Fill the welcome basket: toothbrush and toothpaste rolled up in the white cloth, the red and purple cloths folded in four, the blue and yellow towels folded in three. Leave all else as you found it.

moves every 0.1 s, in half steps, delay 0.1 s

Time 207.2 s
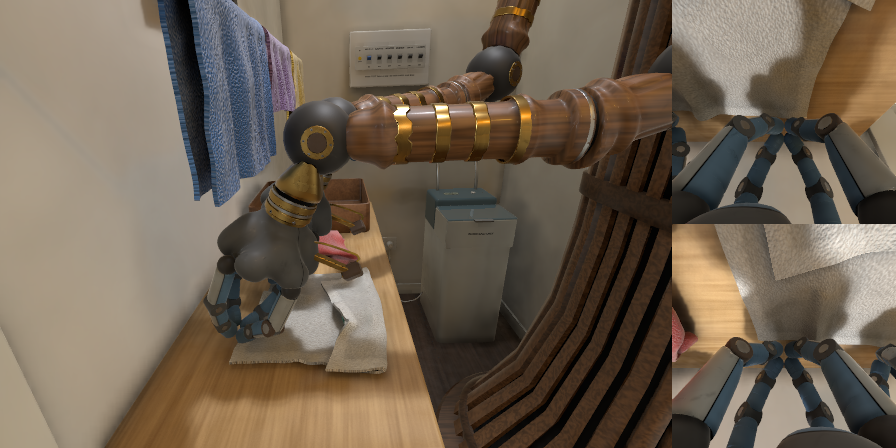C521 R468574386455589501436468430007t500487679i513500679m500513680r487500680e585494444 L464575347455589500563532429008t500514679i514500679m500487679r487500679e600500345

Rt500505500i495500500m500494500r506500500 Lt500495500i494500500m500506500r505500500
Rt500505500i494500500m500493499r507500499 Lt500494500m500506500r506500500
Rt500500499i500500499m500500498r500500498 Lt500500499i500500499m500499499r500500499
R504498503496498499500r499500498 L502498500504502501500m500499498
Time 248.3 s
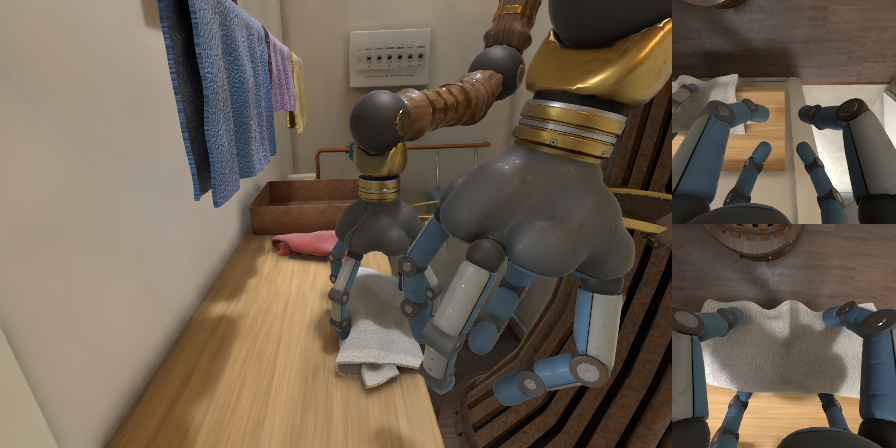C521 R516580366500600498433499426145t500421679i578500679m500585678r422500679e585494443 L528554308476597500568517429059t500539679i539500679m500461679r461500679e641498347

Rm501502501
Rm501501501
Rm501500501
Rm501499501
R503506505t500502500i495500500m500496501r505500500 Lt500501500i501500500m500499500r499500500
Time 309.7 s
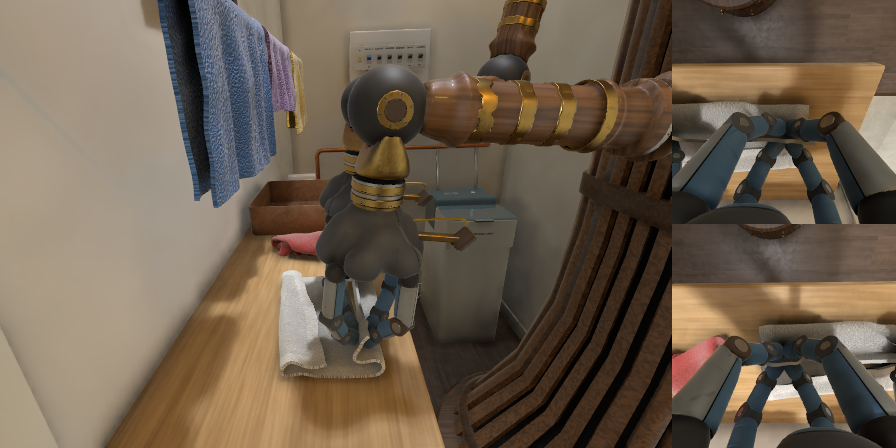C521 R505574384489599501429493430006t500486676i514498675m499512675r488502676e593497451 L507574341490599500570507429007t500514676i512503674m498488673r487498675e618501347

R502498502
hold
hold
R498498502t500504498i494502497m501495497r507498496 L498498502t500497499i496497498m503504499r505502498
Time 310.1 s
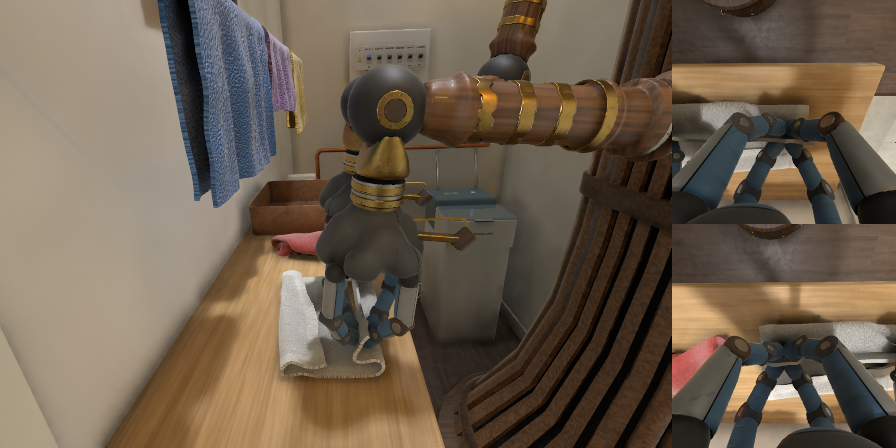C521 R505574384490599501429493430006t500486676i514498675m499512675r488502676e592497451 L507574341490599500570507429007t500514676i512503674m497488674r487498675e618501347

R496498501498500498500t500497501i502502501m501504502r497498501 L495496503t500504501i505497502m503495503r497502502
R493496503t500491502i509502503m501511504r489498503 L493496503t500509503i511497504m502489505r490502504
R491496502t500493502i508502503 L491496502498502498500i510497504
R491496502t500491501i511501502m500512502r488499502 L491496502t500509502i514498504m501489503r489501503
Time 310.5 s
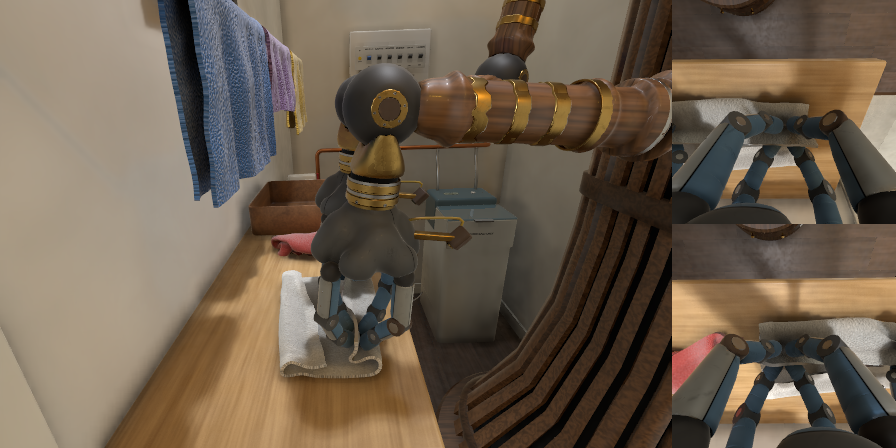C521 R503574384491600500429493430022t500478678i521499678m500520678r480500678e591497450 L505573341490600500569507428023t500522679i520500677m500479678r479500678e616501347

R491498502498500498500t500497501i504501501m500505501r495500501 L491496502500500498500t500503500i509499502m501496501r496500501
R491498502t500494500i506500500m500507500r493500500 L493498503t500506500i512499501m500494500r494500500
R494498501t500497500i503500500m500503500r497500500 L493498503t500502500i508500501m500498500r498500500
R496498501500500498500t500494500i506500500m500506500r494500500 L493498503498500498500t500506500i511500501m500494500r494500500
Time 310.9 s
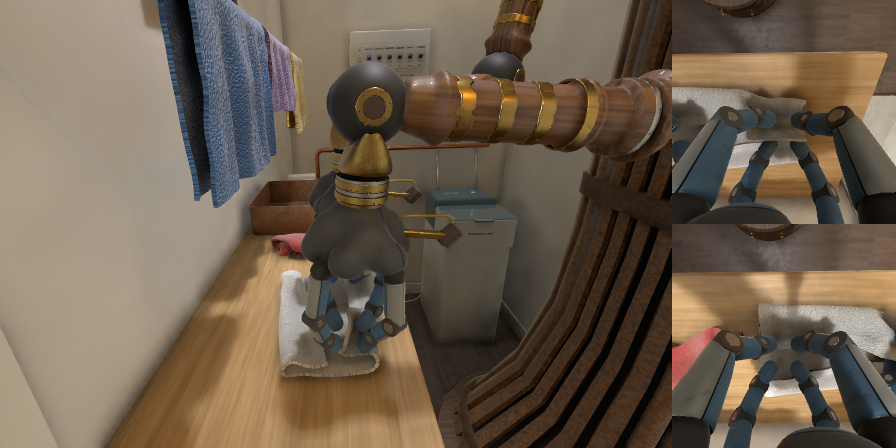C521 R501574384492600500429494430036t500472679i527500679m500528679r472500678e589496449 L503573341491600500569506428036t500528679i531500679m500472679r473500679e613501346

R498498502t500497500i503500500m500503500r497500500 L496498501t500503500i507500501m500497500r497500500
R498498502t500494500i506500500m500506500r494500500 L496500501500500498500t500506500i509500500m500494500r494500500
R498498502500500498500t500498500i503500500m500503500r497500500 L498498502t500503500i505500500m500497500r497500500
R495498503t500495500i506500500m500506500r494500500 L496498501t500505500i508500500m500494500r494500500
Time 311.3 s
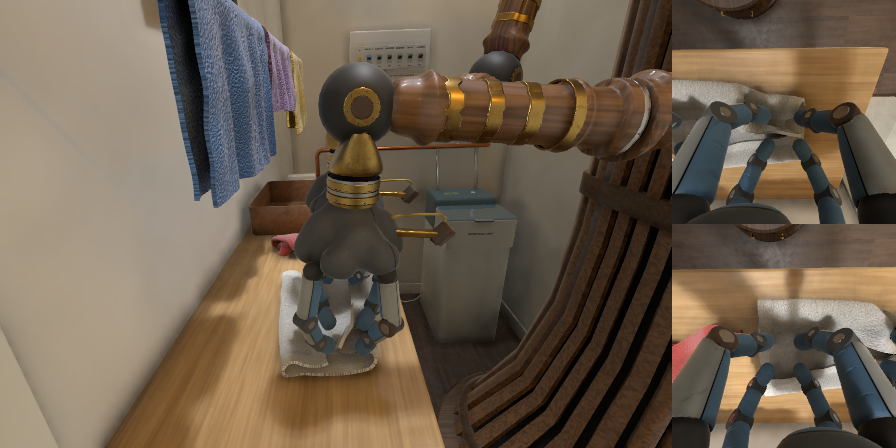C521 R500574384494600500429495430047t500467679i533500679m500533679r467500679e587495449 L502573341493600500570505428047t500533679i538500679m500467679r467500679e611501346

R495498503t500497500i503500500m500503500r497500500 L495498503500500498500t500503500i505500500m500496500r496500500
R496498501498500498500t500494500i506500500m500506500r494500500 L493498503t500505500i507500500m500494500r494500500
R494498501t500497500i503500500m500503500r497500500 L493500503498500498500i504499500m500496500r496500500
R489500502t500497500i504500500m500504500r496500500 L491500502t500504500i504499500m500496500r496500500
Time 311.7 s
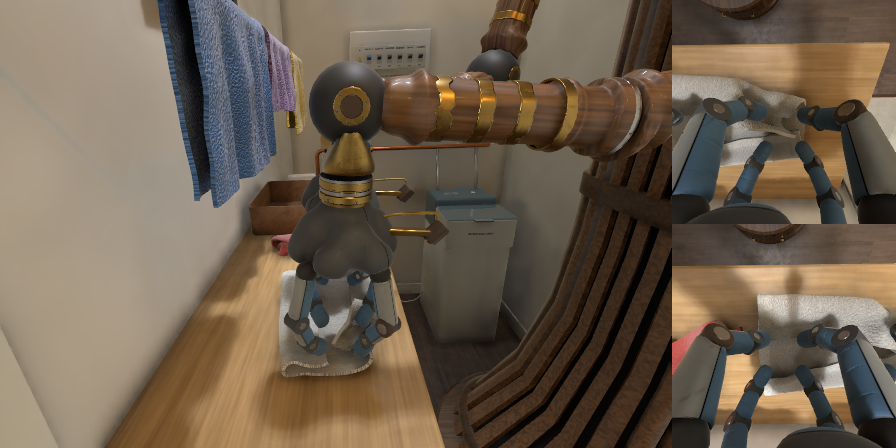C521 R498574384495600500429496430058t500461679i538500679m500538679r461500679e585495448 L500573341495600500570503428058t500539679i544500678m500461679r461500679e608501345

R489502502500500498500t500498500i503500500m500503500 L487500502
R487502502t500498500 L485500501500500500500i502500501r498500500
R484500501t500498500i502500500m500502500r498500500 L485500501500500498500t500501500m500498500r498500500
R485502501 L487500502t500501500i500500501
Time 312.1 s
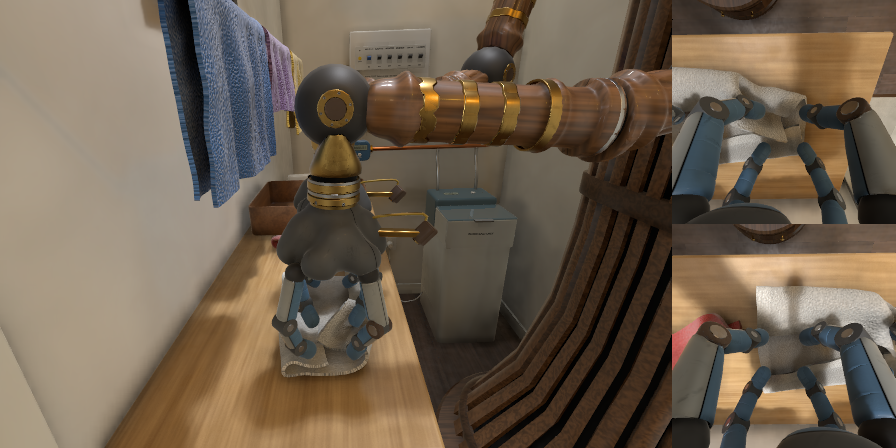C521 R495574384496600500428497430062t500459679i541500679m500541679r459500679e581493447 L497574341496600500570503428062t500541679i546500679m500459679r459500679e604501345

R489502502500500498500 L489500502i498500501m500499500
Re494494491 L496500501
Li497500500
hold
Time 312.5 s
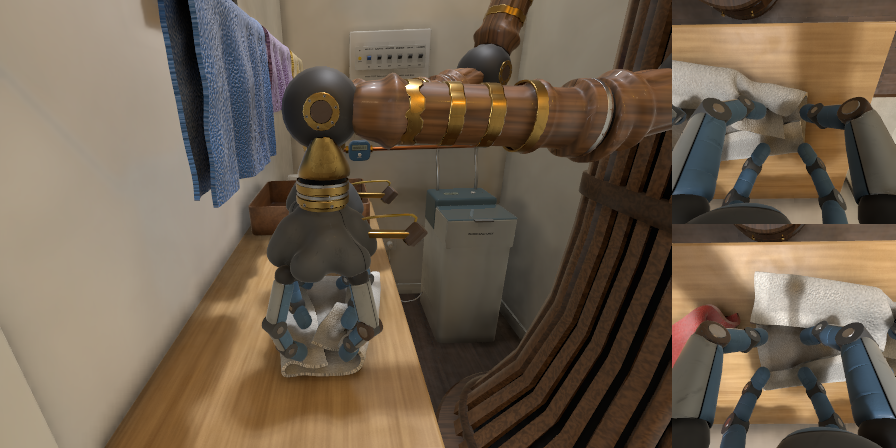C521 R494575384497600500429498430064t500458679i542500679m500542679r458500679e580493445 L495574341496600500570503428064t500542679i544500680m500458679r458500679e602500345

R502498502 Li498500499
hold
hold
hold
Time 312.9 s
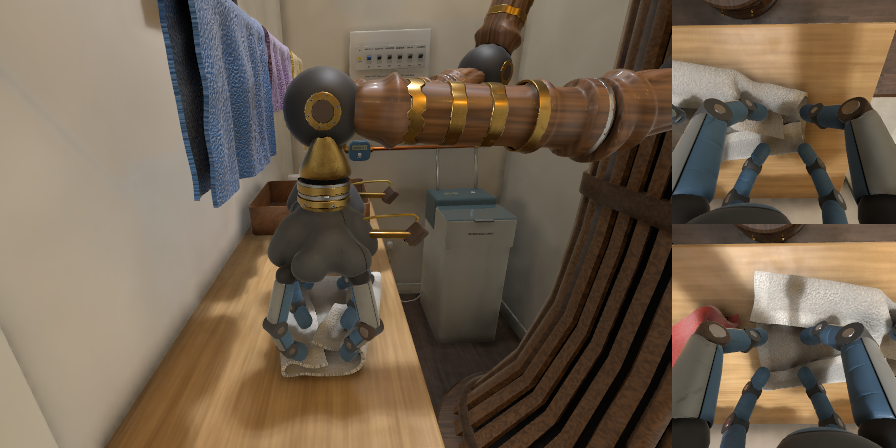C521 R494575384497600500428498430064t500458679i542500679m500542679r458500679e580493445 L495574341496600500570503428064t500542679i542500679m500458679r458500679e602500345

L502498502
hold
hold
hold
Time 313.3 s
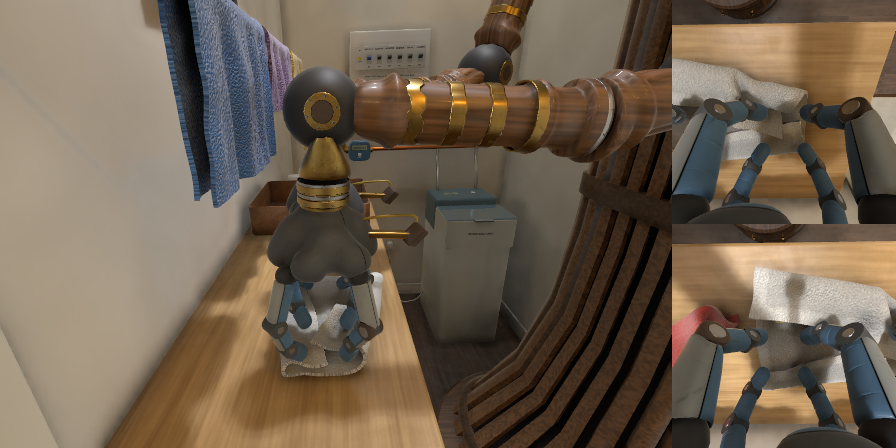C521 R494575384497600500428498430064t500458679i542500679m500542679r458500679e580493445 L495574341496600500570503428064t500542679i542500679m500458679r458500679e602500345

hold
hold
R502498502499500506500 L501492504500500502500t500499500i498500500m500501500r502500500
R500498502498500510500 L500486508499500504500t500497499i496500499m500504499r504500499
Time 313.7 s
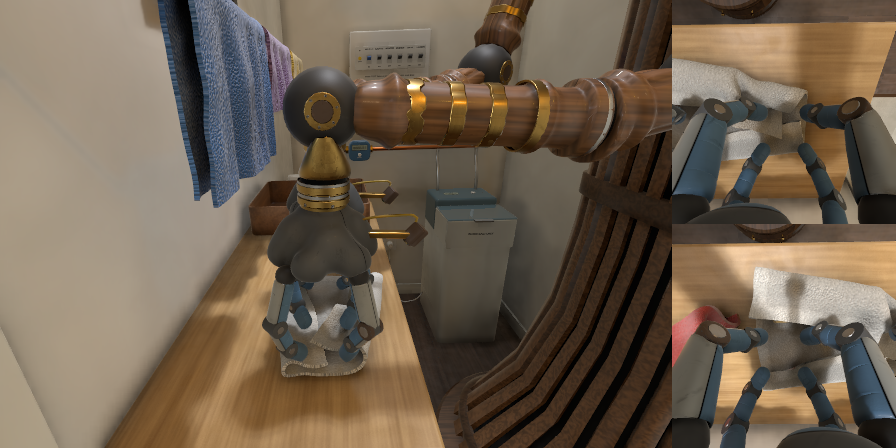C521 R493575384495600500429497430064t500458679i542500679m500542679r458500679e581493446 L495574341496600500570503428064t500541679i542500679m500458679r458500679e603500345

R501498504500500512500t500503499i496500499m500496499r504500499 L500484512500500508500t500498500i498500500m500502500r502500500
R499498504501498516500t500501500i499500500m500499500r501500500 L499486514500498510500t500498499i497500499m500503499r503500499
R500500502500498518500t500503499i496500499m500496499r504500499 L497492516500498512500t500494498i492500497m500508497r508500497
R498500502498500520500t500500501i500500501m500500501r500500501 L494500517499500514500t500496500i496500500m500504500r504500500
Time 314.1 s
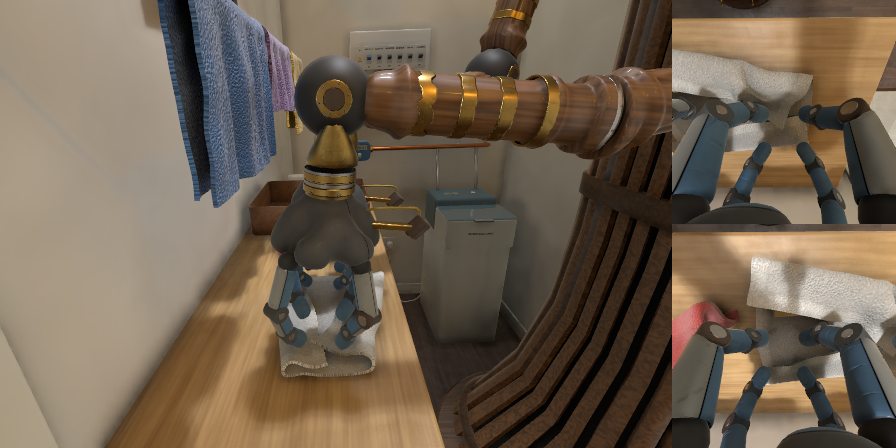C521 R493575384484599500430489430060t500460678i540500678m500540678r460500678e586495448 L494571344488599500570508429055t500538678i537500677m500463677r463500677e606501346

R495502503500500520500t500502499i497500499m500497499r503500499 L492502521500502518500
R495502503500500520500t500499501i501500501m500501501r499500501 L489502522500500518500i500500501m500500501r500500501
R495504503500500518500 L492504521499500516500t500495498i492500497m500508497r508500497
R497504504499500516500i502500501 L493504517499500514500t500500501i501500500m500499500r499500500
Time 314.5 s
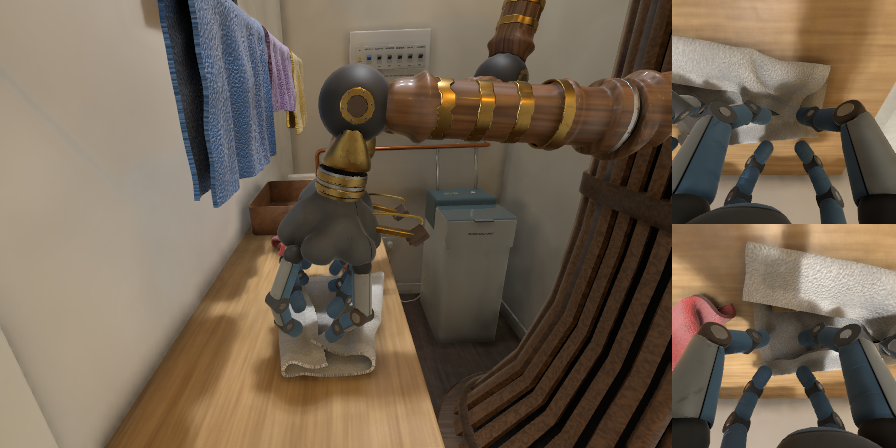C521 R490576385469595500432478430060t500460679i539500679m500540679r460500679e592497450 L491572349475597500568517428045t500533677i532500677m500468677r469500677e612501346

R500504502500500512500 L498508510t500497499i496500499m500504499r504500499
R500504502500500508500 L502510502t500501501i503500502m500497502r497500502
R500506502 L502514500t500498499i499500500m500501500r501500500
R502508502499500504500 L502518500t500494498i493500497m500507497r507500497
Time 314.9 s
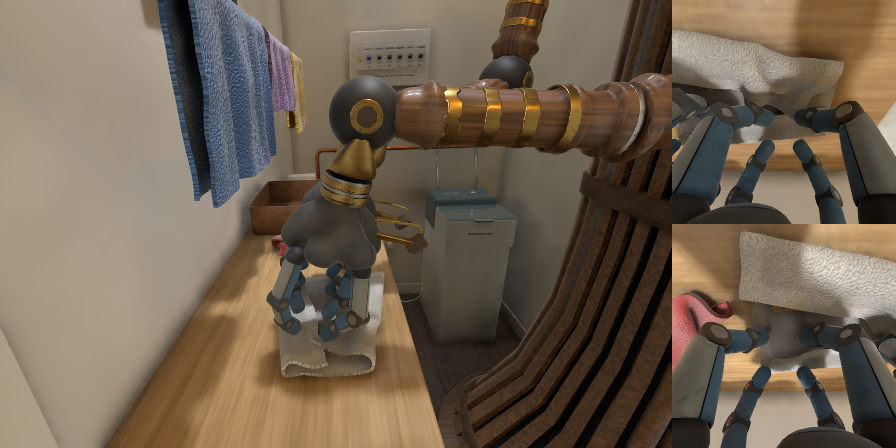C521 R490577385464593500434474430060t500460679i540500679m500540679r460500679e595498451 L490575349473596500568519429045t500532678i532500677m500468677r468500677e613501347

L502514500t500500501i500500501m500500501r500500501
R504502501500500502500 L504506501t500498500i495500499m500505499r505500499
Rt500499500 L506502501t500494497i491500496m500509496r509500496
L512500500t500494498i491500497m500509497r509500497
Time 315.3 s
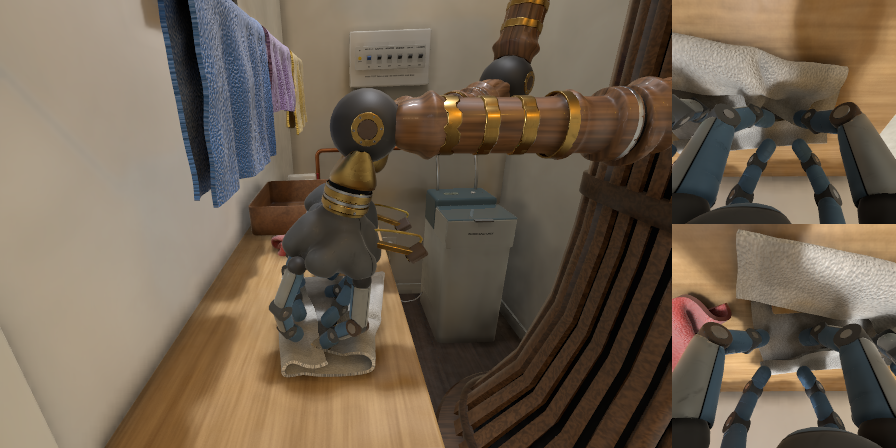C521 R490577385463593500434473430059t500461679i540500679m500540679r460500679e595498452 L491577349473596500568519429035t500528677i526500676m500474676r474500676e614501347

L516498499t500498500i498500500m500502500r502500500
L519498498t500502501i503500502m500497502r497500502
L521498498t500502501i504500502m500496502r496500502
Rt500498501i501500500 L523498498t500502501i504500502m500496502r496500502
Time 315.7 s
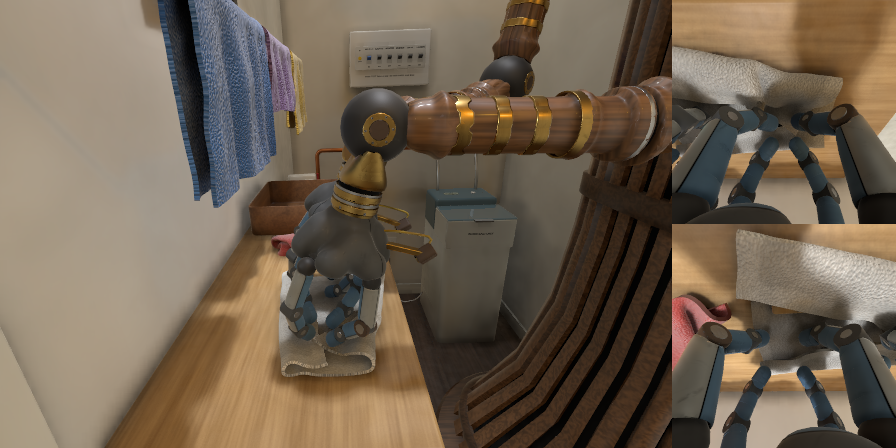C521 R490577385463593500434473430059t500461678i540500679m500540679r460500679e595498452 L494577349473596500568519429032t500527676i525500676m500475676r475500676e618501347

L521496498t500502502i503500502m500497502r497500502
L521496498i503500502m500497502r497500502
L523498498
Rt500498501i502499501 L521498498
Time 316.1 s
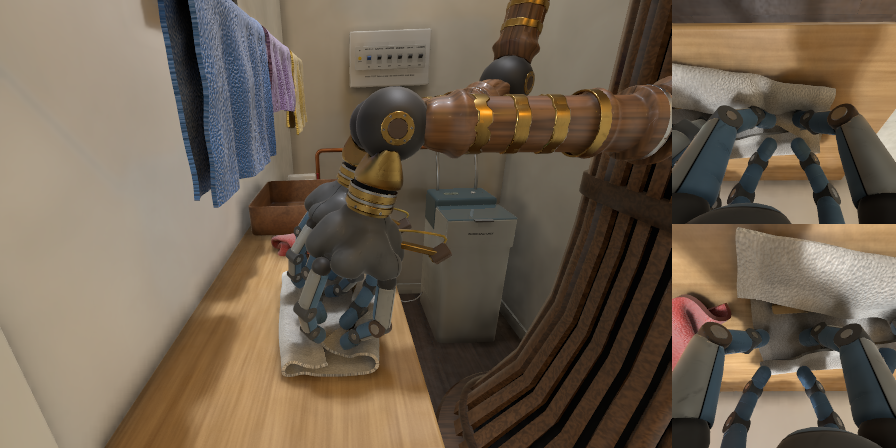C521 R490577385463593500434473430060t500461679i540500679m500540679r460500679e595498452 L499576348473596500567519429038t500529678i528500678m500472678r472500678e622501348

Rt500497501 L518496500
L514498501
L508498500
hold
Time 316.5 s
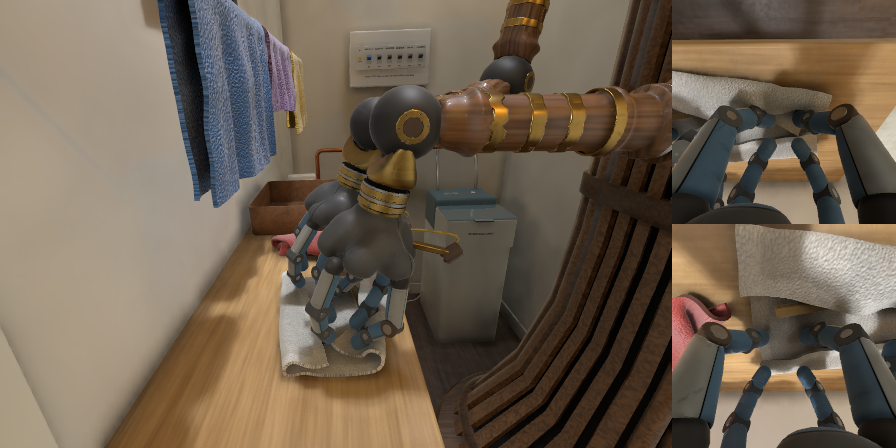C521 R490577385463593500434473430060t500460679i540500679m500540679r460500679e595498452 L502576347473596500568519429038t500529678i528500678m500472678r472500678e625501348

hold
hold
R505492505499500496500t500501500i497500499m500496499r503500499 L500502502
R511482506500500490500t500506498i491500497m500491497r509500497 L498504502
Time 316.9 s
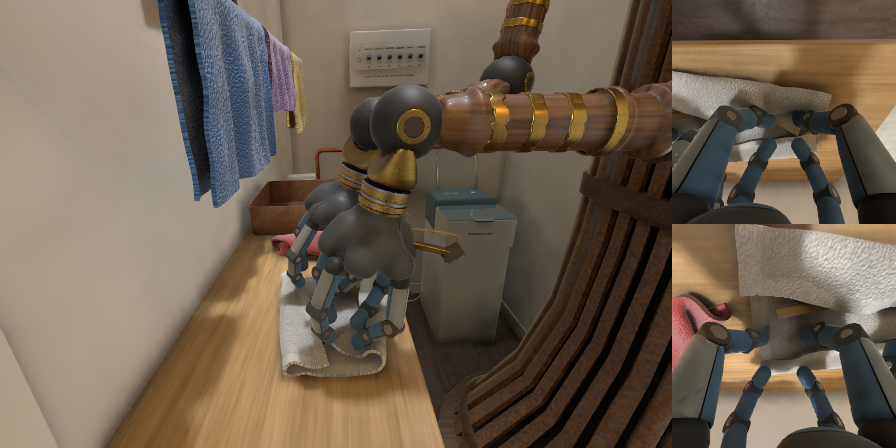C521 R490576385465594500433475430058t500460679i539500679m500538679r462500679e595498452 L501577347473596500568519429038t500529678i528500678m500472678r472500678e625501348

R517476507500500488500t500510496i485500494m500485494r515500494 L498504502
R521478506499500485500t500509496i487500495r513500495 L500504502
R529486506500500488500t500498502i504500503m500505503r495500503
R538492506500500490500t500496502i506500503m500506503r494500503
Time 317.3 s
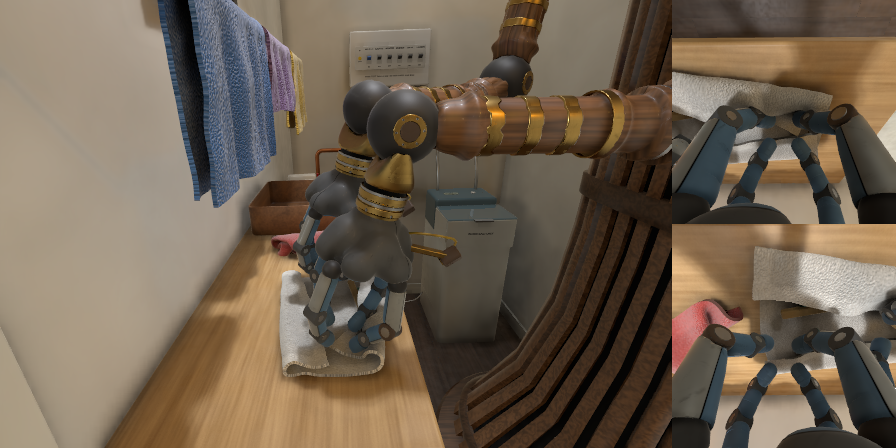C521 R495573386473596500432481430039t500468676i528500675m500527675r473500675e595498452 L501577347473596500568519429038t500529678i528500678m500472678r472500678e624501348

R546498505500500492500t500500501i500500501m500499501r501500501
R548498506499500494500t500498501i502500501m500502501r498500501
R544500505501500494500t500501500i497500500m500498500r503500500
R532500502t500499501i504500502m500505502r495500502
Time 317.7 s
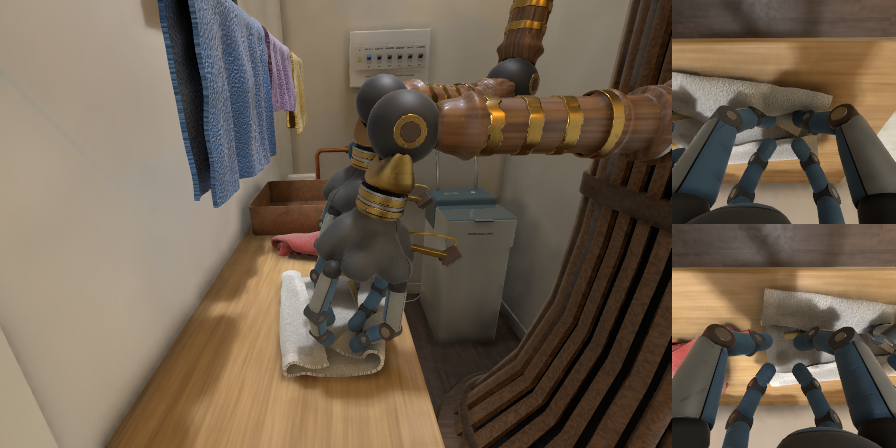C521 R505573387478598499431484430046t500465678i532500677m500531677r469500677e600499454 L501577348473596500568519429038t500529678i528500678m500472678r472500678e624501348

R518506502t500500501
R510514502
R506516501
R502516500
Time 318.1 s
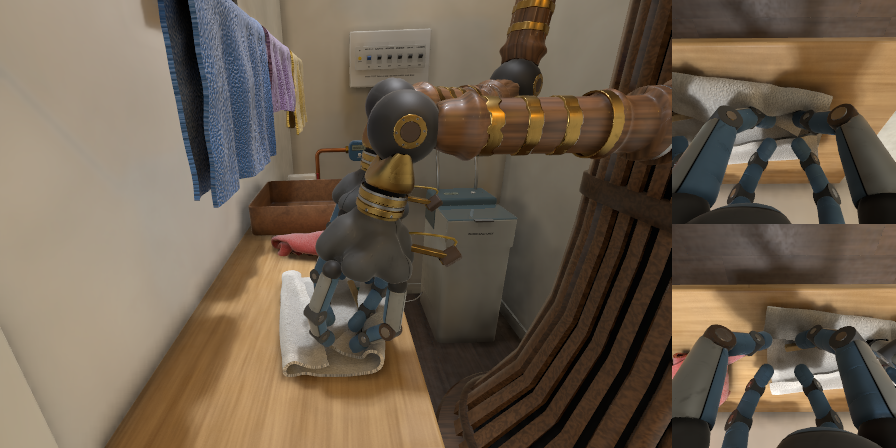C521 R507576387479598500431485430050t500465679i534500679m500535679r465500679e602500455 L501578348473596500568519429038t500529678i528500678m500472678r472500678e624501348

R498510502
R492500500
R484498501500500502500
R477498502i501501500
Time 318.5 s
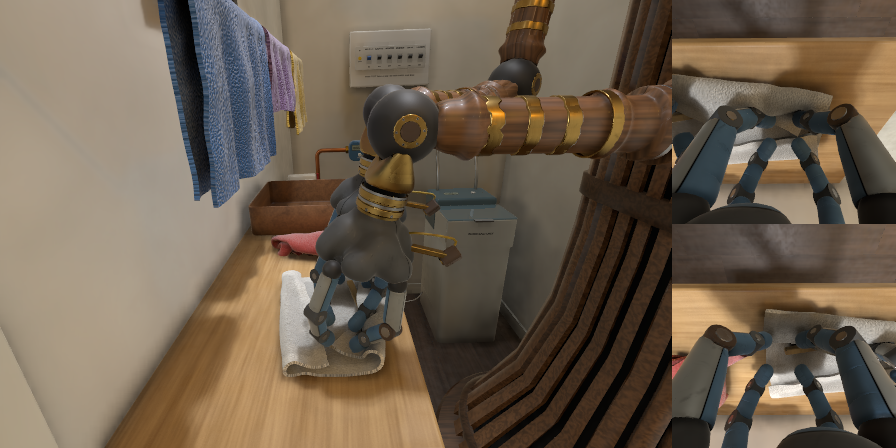C521 R505576387478598500431484430050t500465679i534499679m500535679r465500679e600499454 L501577348473596500568519429038t500529678i528500678m500472678r472500678e624501348

R475498503499500504500
R473496501499500506500t500499500i502501500m500501500r499500500
R472492498500502510500
R472486496500502512500t500498500i502501500m500502500r498500500
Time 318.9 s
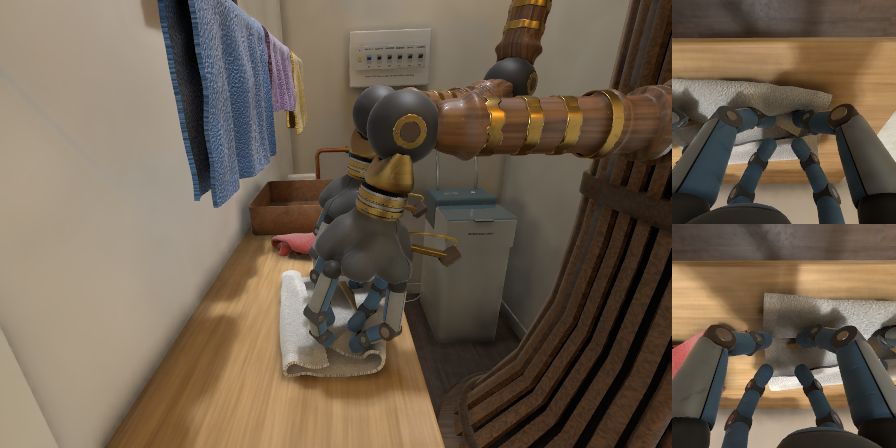C521 R499576387474597500431481430051t500465679i536500679m500535679r465500679e597499453 L501578348473596500568519429038t500529678i527499678m500472678r472500678e624501348

R475484495499500514500
R480484496499500514500
R490490498i500499500
hold
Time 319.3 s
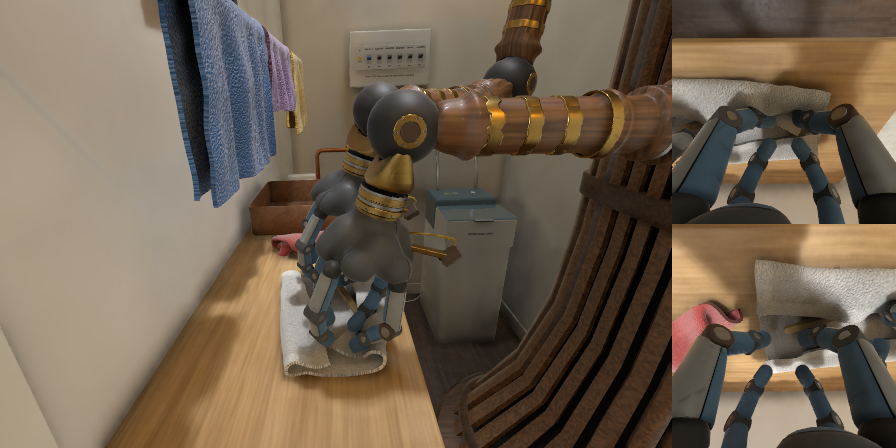C521 R494573386466594500433476430054t500463679i537501679m500537679r463500679e597499453 L501577348473596500568519429038t500529678i527499678m500472678r472500678e624501348

hold
hold
R489500502501500504500 L496492501
R477500503 L487484502
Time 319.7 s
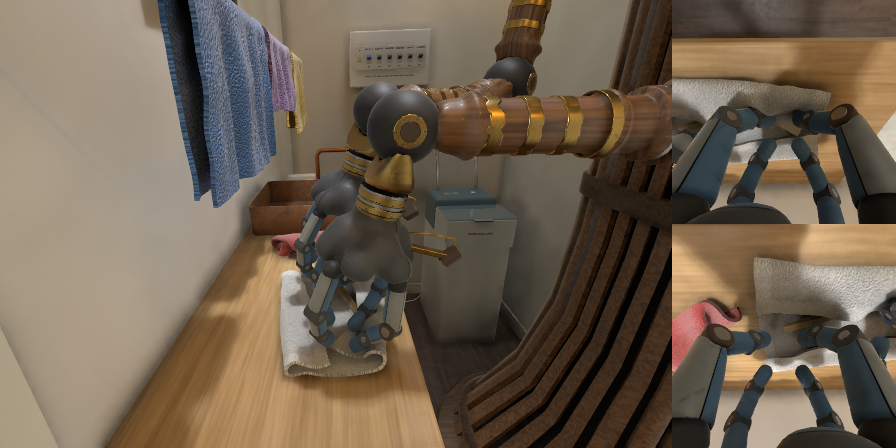C521 R493573386465594500433475430054t500463679i537500679m500537679r463500679e597498453 L501577347473596500568519429038t500529678i528499678m500472678r472500678e623501348

R474500505499500504500 L484480501
R478502506499500504500 L484482501t500503501i504500501m500496501r496500501
R487508504 L485488501500500502500t500504501i505500501m500495501r495500501
R496512501500500502500 L487494502501500506500t500504500
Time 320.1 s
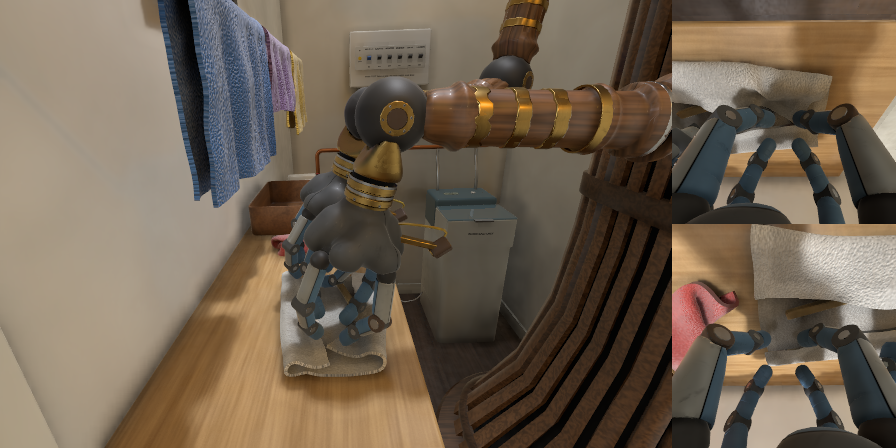C521 R487574386463593500434474430054t500463679i537500679m500537679r463500679e594498452 L497574347473596500567519429043t500531679i531500679m500469679r469500679e620501347

R502514500 L491498502m500498500r498500500
R504514501 L496498501499500504500
R506508501
R510502502 L502500502
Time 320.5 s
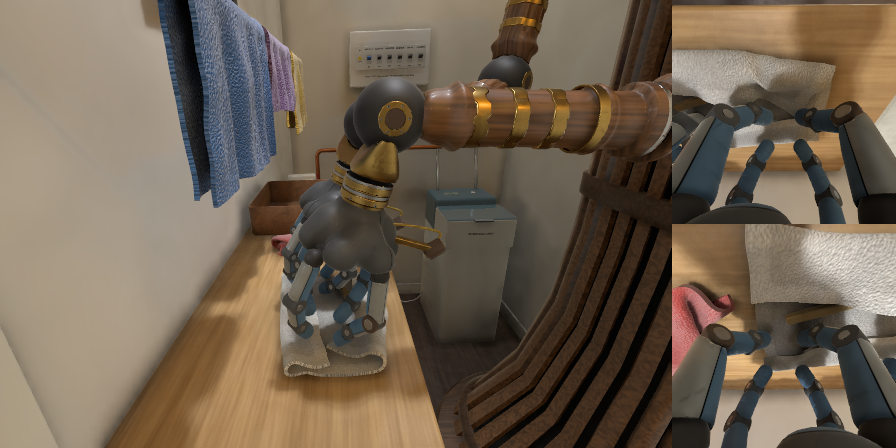C521 R488577386463593500434473430054t500463679i537500679m500537679r463500679e594498452 L495574347470595500567521429047t500533679i533500679m500467679r467500679e620501347

R518500502
R524498503500500498500 L502502500
R526498501 L502502500
R522500500 L502502500
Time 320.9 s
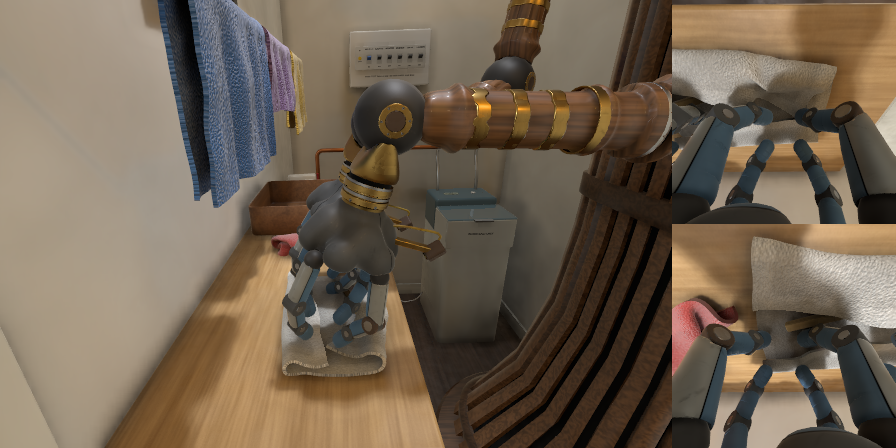C521 R492577386463593500433474430054t500463679i537500679m500537679r463500679e597499453 L495574347470595500567521429047t500533679i533500679m500467679r467500679e620501347

R518500502 L502502502
R512500502 L502504502
R502498500 L502506502
R492498498 L502508500
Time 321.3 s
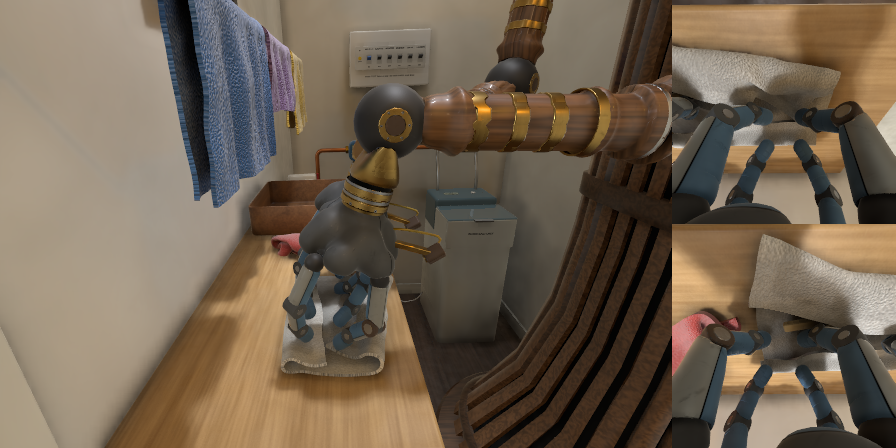C521 R494577386463593500433474430054t500463679i537500679m500537679r463500679e599499453 L495576348470595500567521429047t500533679i533500679m500467679r467500679e620501347

R486498497500500502500 L502510500
R486498499 L502508500
R492498500 L502504500
hold
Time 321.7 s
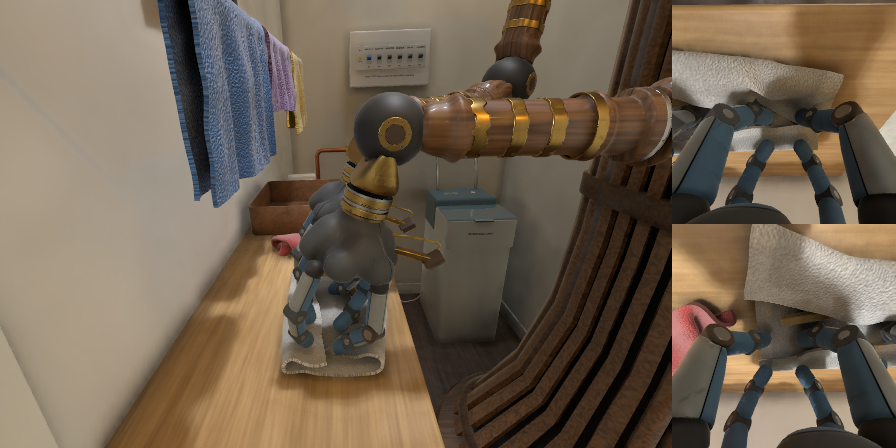C521 R491577386463593500434474430054t500463679i537500679m500537679r463500679e597498452 L495577347470595500567521429046t500533678i533500679m500467679r467500679e620501347

hold
hold
R494498499500500502500 L502500502t500501501
R484498497499500504500t500499500m500501500r499500500
R476498495499500504500
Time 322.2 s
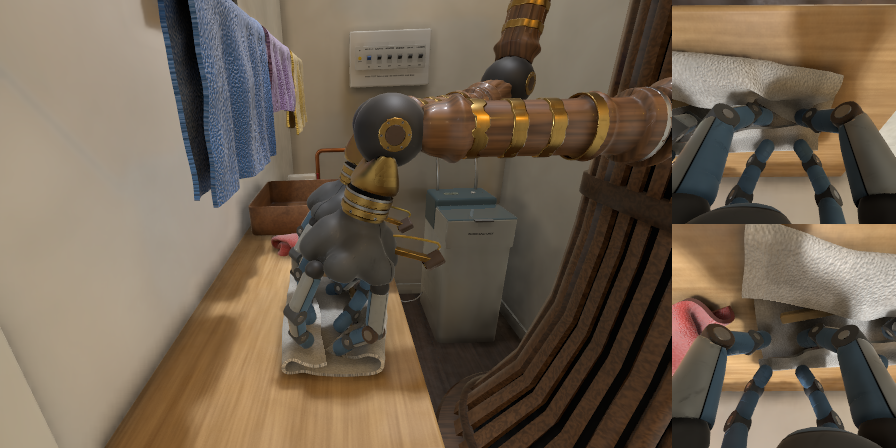C521 R489577385461592500434472430054t500463679i537500679m500537679r463500679e596498452 L495577347470595500567521429046t500533679i533500679m500467679r467500679e620501347

R473498494499500506500
R471498494501500506500
R470498496501500506500
R468496496499500506500
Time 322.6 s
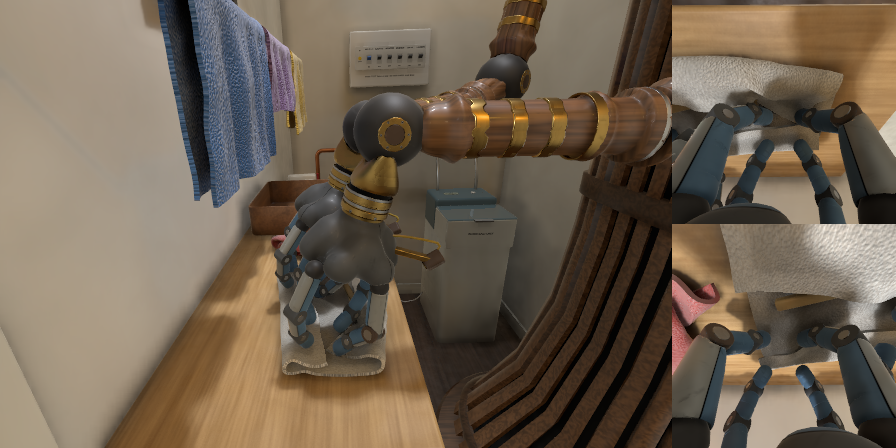C521 R481577384457590500435470430055t500463679i537499679m500538679r462500679e591497450 L495577347470595500567521429046t500533679i533500679m500467679r467500679e620501347

R470498498499500504500i501501500
R470498498499500506500
R467498500499500506500
R467498500501500506500
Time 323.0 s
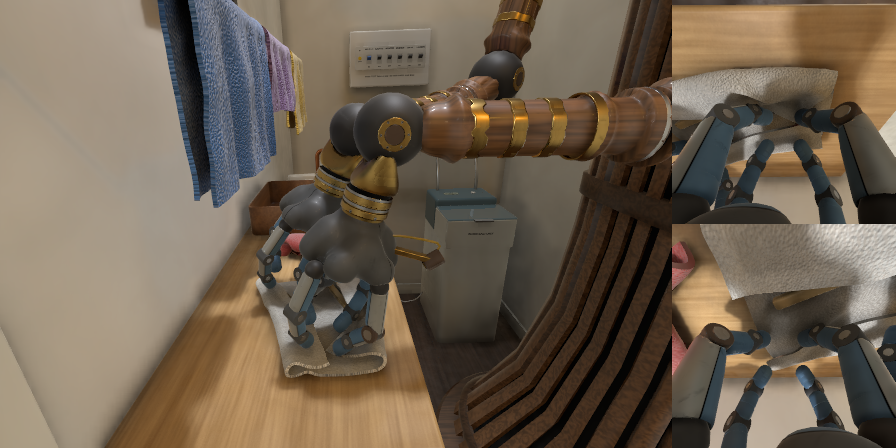C521 R475577383455589500436468430055t500463679i538500679m500538679r462500679e587495448 L495577348470595500567521429046t500533679i533500679m500467679r467500679e620501347

R465496499501500506500 Lt500502501
R470498498499500506500
R472498498499500506500
R474498499499498506500
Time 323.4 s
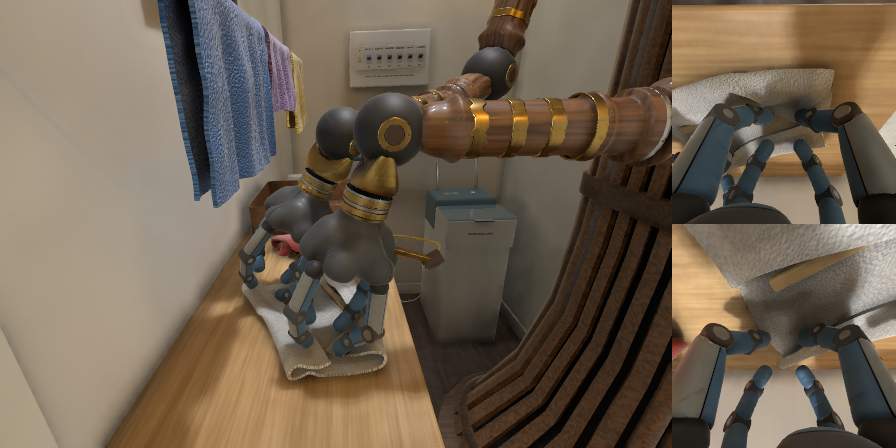C521 R467577382451587500438465430055t500463679i538500679m500538679r462500679e582493446 L495577348470595500567521429047t500533679i533500679m500467679r467500679e620501347

R477498502i499500500
R481498502501500504500
R485496501 Li500501500
R494498499500500502500
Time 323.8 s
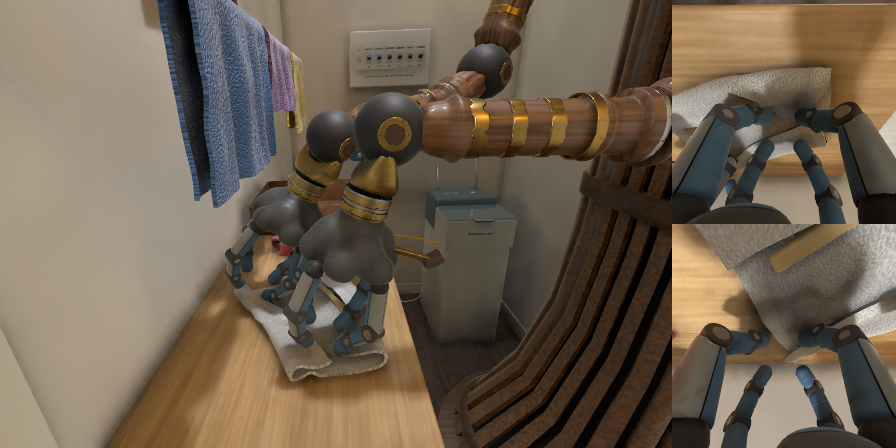C521 R462576382449586500439464430055t500463679i537500679m500538679r462500679e579492445 L495577348470595500567521429047t500533679i533500679m500467679r467500679e620501347

hold
hold
R504498503
R505498503t500501500i499500500m500498500r502500500
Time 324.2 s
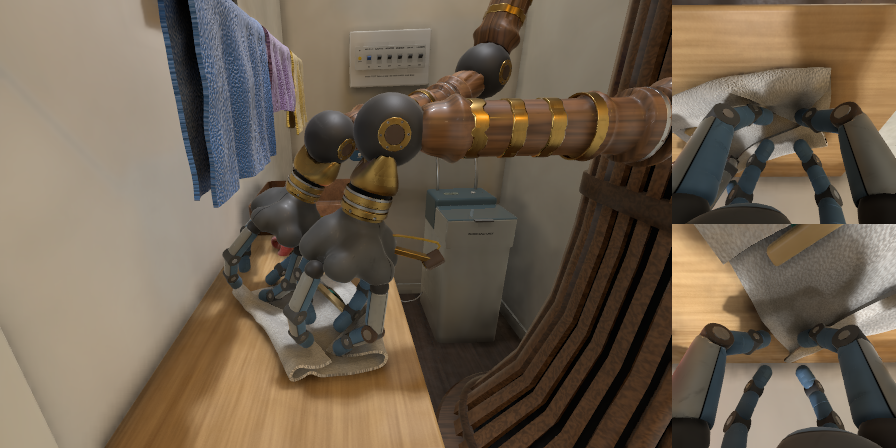C521 R462576382448586500439463430055t500463679i537500679m500538679r462500679e579492445 L495577348470595500567521429047t500533679i533500679m500467679r467500679e620501347

R512494502500500498500t500503499i496500498m500495498r505500498 Li500501499
R522488502499500496500t500502500i498500500m500498500r502500500
R530488504499500494500i498500499m500498499r502500499
R534490505502500492500t500504498i494500498m500494498r506500498 Li501500500
